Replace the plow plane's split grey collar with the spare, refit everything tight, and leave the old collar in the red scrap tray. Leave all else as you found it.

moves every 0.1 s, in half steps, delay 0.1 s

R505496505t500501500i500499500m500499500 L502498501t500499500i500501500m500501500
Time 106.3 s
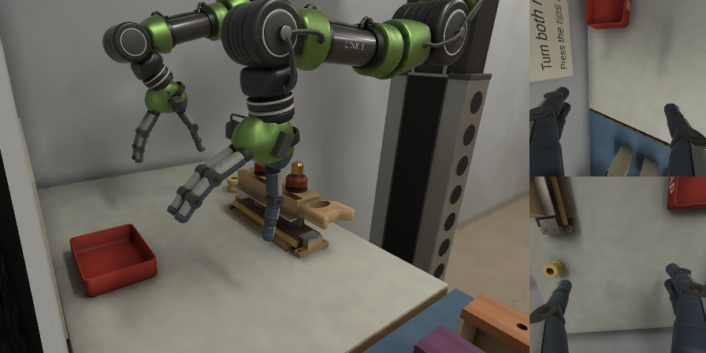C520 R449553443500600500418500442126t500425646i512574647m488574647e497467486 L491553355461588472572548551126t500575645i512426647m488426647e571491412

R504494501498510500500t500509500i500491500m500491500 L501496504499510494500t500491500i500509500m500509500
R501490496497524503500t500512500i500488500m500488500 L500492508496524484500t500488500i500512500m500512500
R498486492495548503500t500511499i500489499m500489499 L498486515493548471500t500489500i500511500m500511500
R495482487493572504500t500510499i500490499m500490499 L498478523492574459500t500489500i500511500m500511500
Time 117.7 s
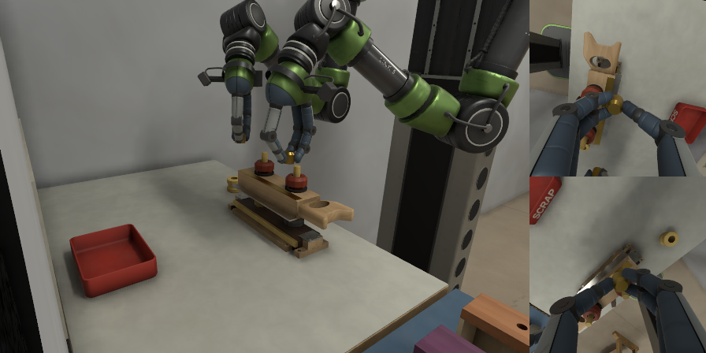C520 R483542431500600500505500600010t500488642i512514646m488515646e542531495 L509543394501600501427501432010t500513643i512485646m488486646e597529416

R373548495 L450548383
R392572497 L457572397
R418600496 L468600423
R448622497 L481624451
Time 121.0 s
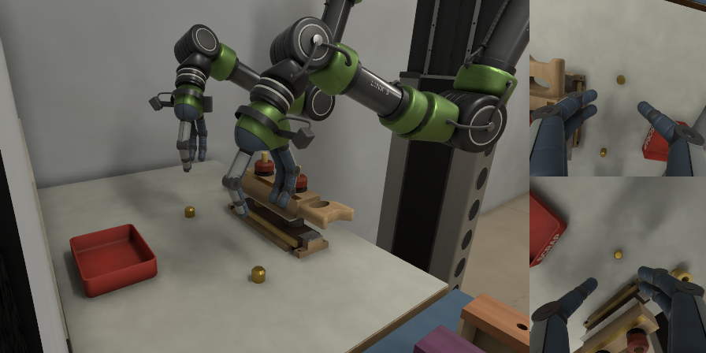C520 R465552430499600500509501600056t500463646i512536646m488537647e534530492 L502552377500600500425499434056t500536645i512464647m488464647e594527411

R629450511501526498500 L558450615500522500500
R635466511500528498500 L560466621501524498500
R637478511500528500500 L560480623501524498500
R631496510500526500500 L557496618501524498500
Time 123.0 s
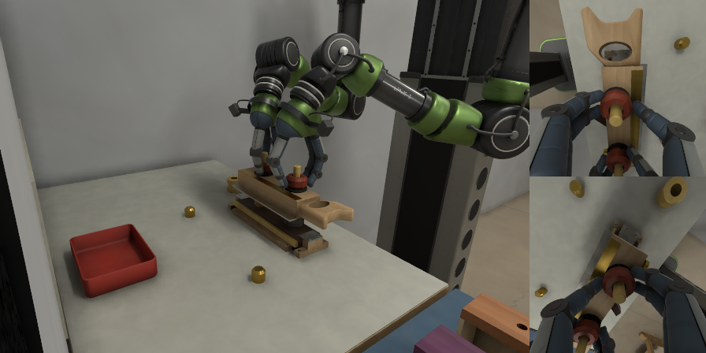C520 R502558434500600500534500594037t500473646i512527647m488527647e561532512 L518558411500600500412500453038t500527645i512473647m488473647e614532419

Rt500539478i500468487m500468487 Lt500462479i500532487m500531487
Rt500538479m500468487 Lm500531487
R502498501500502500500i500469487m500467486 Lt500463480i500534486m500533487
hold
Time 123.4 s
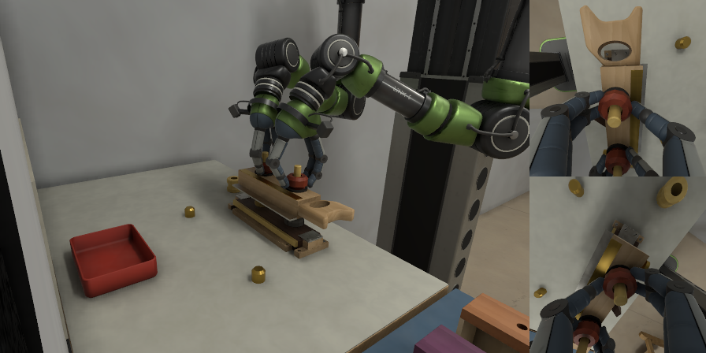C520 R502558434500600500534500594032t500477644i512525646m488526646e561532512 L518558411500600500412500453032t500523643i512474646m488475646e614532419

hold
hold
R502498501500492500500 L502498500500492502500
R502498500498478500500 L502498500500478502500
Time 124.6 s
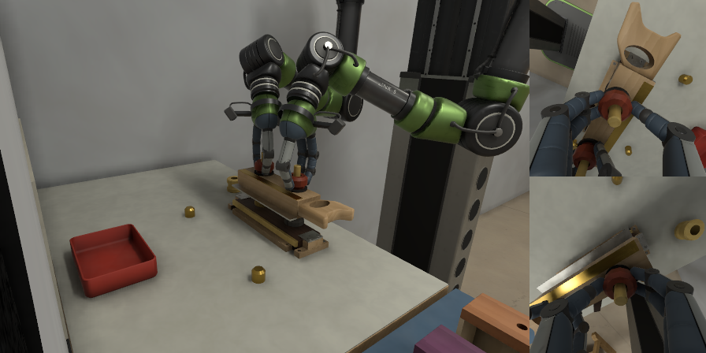C520 R502558434500600500476499597032t500477644i512525646m488526646e557533507 L518558411500600500453500412032t500523643i512474646m488475646e607531421

R504498501498456499500 L504498499498456500500
hold
hold
R502498501500496500500
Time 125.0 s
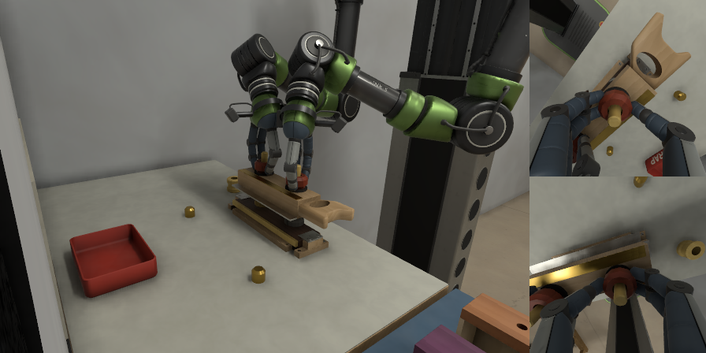C520 R503558434500600500459500591032t500476644i512525646m488526646e555533505 L518558411500600500470500405032t500523643i512474646m488475646e605531421

hold
R502498501
R502498501500498500500t500529487i500475491m500474491 L502498500498498500500t500472487i500527490m500525490
R502498501498492499500t500510497i500491498m500491498 L502498500498492500500t500490497i500510498m500509498
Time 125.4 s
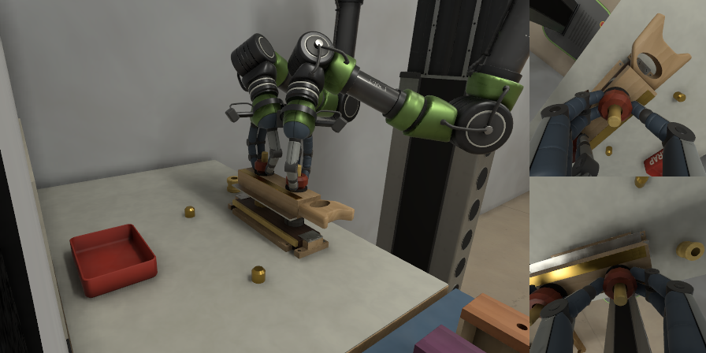C520 R503558434500600500458499591032t500476644i512525646m488526646e555533505 L518558411500600500471500404032t500523643i512474646m488475646e604531421

R502498501498486499500t500499500i500501500m500501500 L502498500498486500500t500501500i500499500m500499500
R502498501500486498500t500498500i500502500m500502500 L502498500498486500500t500502500i500498500m500498500
Rt500498500i500503500m500503500 Lt500502500i500497500m500497500
R504498499500496500500t500497500i500504500m500504500 L502500501500496500500t500503500i500497500m500497500
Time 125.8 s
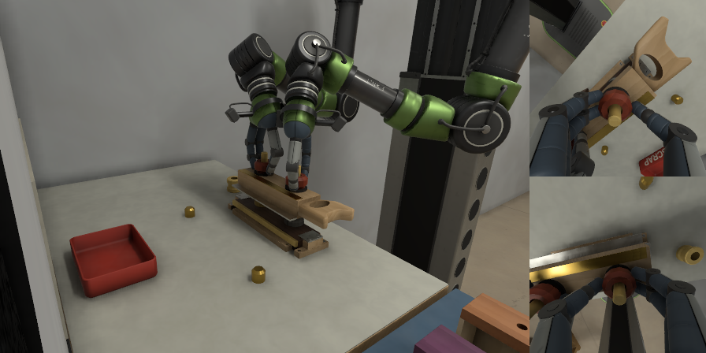C520 R502558434500600500453500588037t500473644i512527646m488528646e554533504 L518558411500600500477500403038t500526644i512471647m488472646e604530421

R502498501500504500500t500487500i500513500m500512500 L504500501500506500500t500513501i500489500m500488500
R497498505500534500500t500485500i500513500 L511498501500536500500t500515501i500489500m500488500
R490498511500568500500t500489501m500509500 L518498499500572500500t500511501
R486496516500588502500t500496501 L524496498500592500500
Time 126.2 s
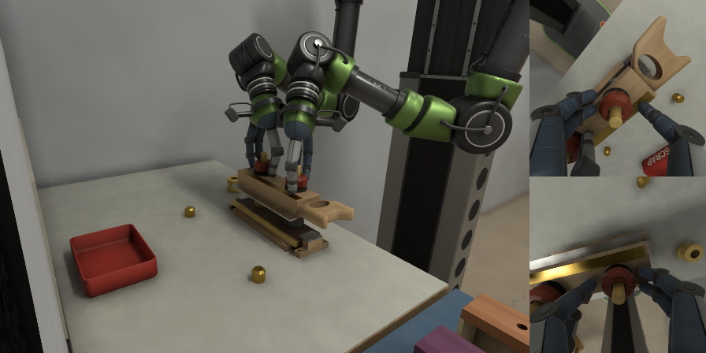C520 R502558434501600500465500594063t500459645i512540646m488539646e555533505 L519558411500600500463500407063t500540645i512461647m488461646e607531421

R490494519500588502500 L531496498500594502500
R521494526499562502500 L551494506500568502500t500501500
R553496536499536502500 L569496520
R564498548 L573496543
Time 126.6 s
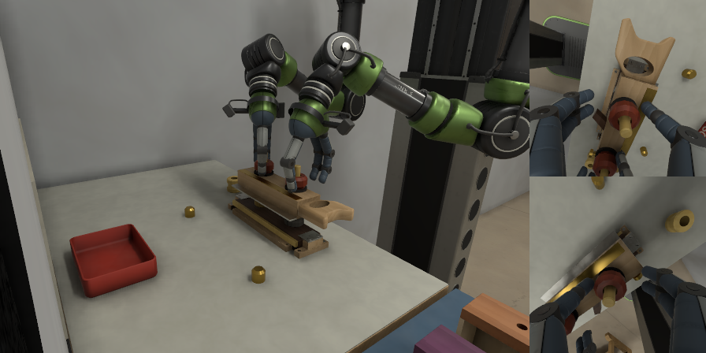C520 R502558437500600500502500600066t500458645i512541646m488541646e560533509 L524558411500600500429500429065t500541645i512459647m488459646e615532420

R554498558500504500500t500501500 L559496563
R520498571 L526496576
R484498576t500506500 L485496580t500495500
R449498558t500506500 L445498559t500496500
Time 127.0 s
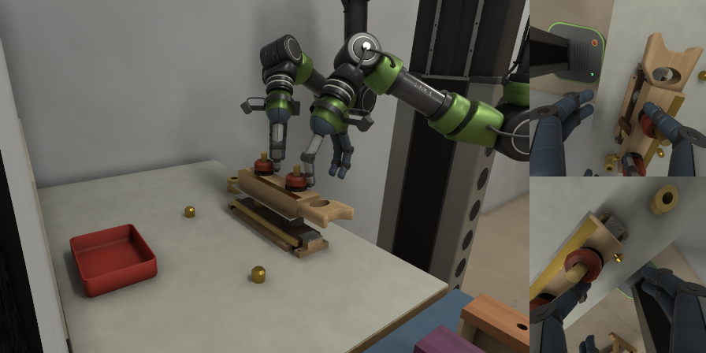C520 R510557446500600500505500600070t500454646i512541646m488541646e569531518 L533557419499600500428500431066t500542645i512459647m488459646e625533419

R426500527t500506500 L420500526
R425500482 L424500486t500503501
R441500447t500499500 L445500454t500506501
R478500429t500495500 L485500432t500508501
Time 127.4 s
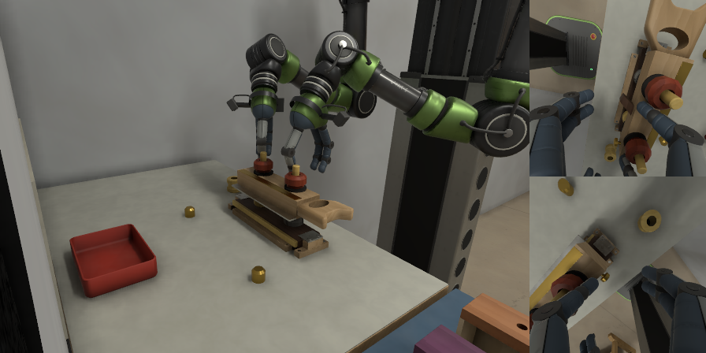C520 R499557450500600499505501600058t500466645i512541646m488541646e566532513 L522557424500600499426499432061t500537645i512459647m488459646e614532421

R516500432t500492500 L523500426t500508500
R556498451t500489501 L555500439t500507500
R580498475t500488501 L574498465
R591498510t500491500 L575496510t500496500
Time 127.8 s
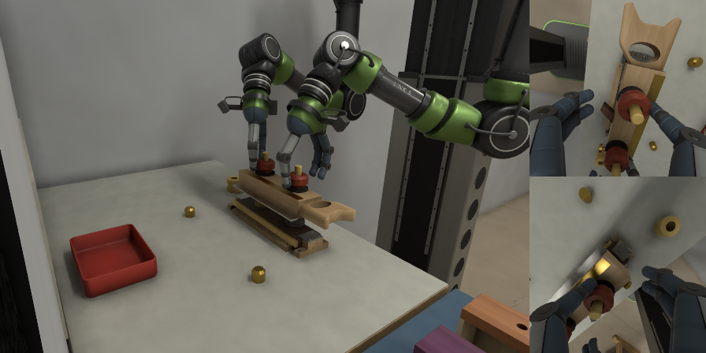C520 R499557441500600499507501600068t500456645i512541646m488541646e562532511 L523557414500600500426500433073t500550646i512459647m488459646e617533420

R571496544t500502500 L562494548t500493500
R525496568t500506500 L525496574t500490500
R484498574t500507500 L482496577t500490500
R445502553t500505500 L442498554t500493500
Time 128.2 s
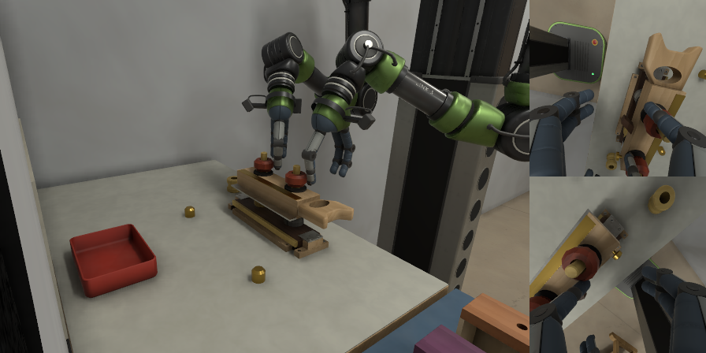C520 R510556446500600500506500600070t500454645i512541646m488541646e570531518 L534556420499600500427499432067t500543645i512459647m488459646e625533419

R427500521 L421500520t500497500
R428500477t500501500 L427500481
R444500444 L451500453t500503500
R480500429t500494501 L487500433t500507500
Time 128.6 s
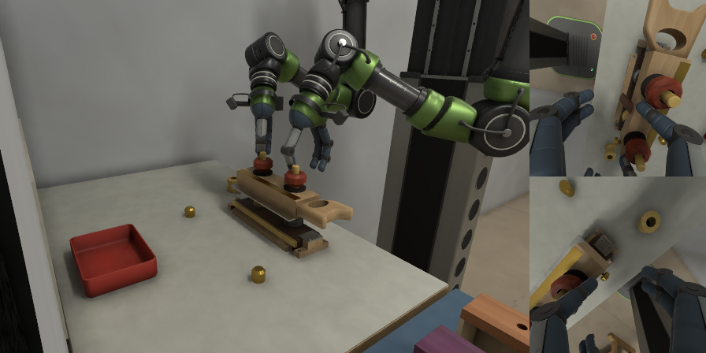C520 R500556451500600499505501600059t500465645i512541646m488541646e568531514 L522556425500600500426500432058t500534645i512459647m488459646e615532421

R519500429t500490501 L523500426t500509500
R557498448t500488501 L554498437t500509500
R582496473t500489500 L576498460t500503500
R591496510t500493500 L578496507t500496500
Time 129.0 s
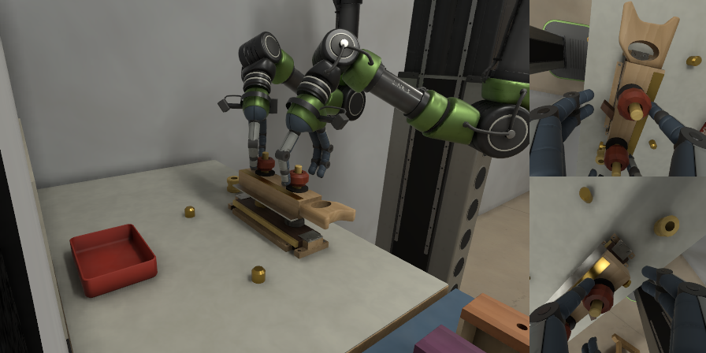C520 R501556440500600500507500600073t500451645i512541646m488541646e563532512 L525556414500600500426500433074t500550645i512459647m488459646e619533420

R569496542t500502500 L564496548t500493501
R525496568t500506500 L525496574t500491501
R483500572t500507500 L482498577t500491500
R445500553t500505500 L442498554t500494500
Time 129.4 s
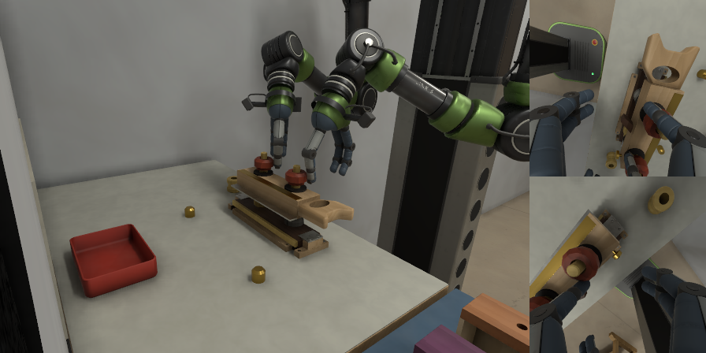C520 R509555448500600500505500600069t500454645i512541646m488541646e571531518 L533555422499600500427499432065t500541646i512459647m488459646e623533419

R429500520 L421500520t500498500
R429500479t500502500 L430500483
R444500444 L451500453t500504500
R480500431t500495501 L487500433t500508500
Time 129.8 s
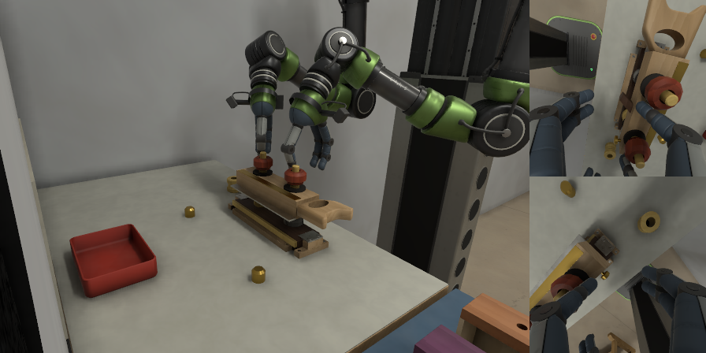C520 R500555451500600499505501600059t500465645i512541646m488541646e568531514 L523555425500600500426500432057t500534645i512459647m488459646e615532421

R519500429t500490501 L522500424t500510500
R557498448t500489501 L554500437t500509500
R582496473t500489500 L576500460t500503500
R591496508t500493500 L576496507t500497501
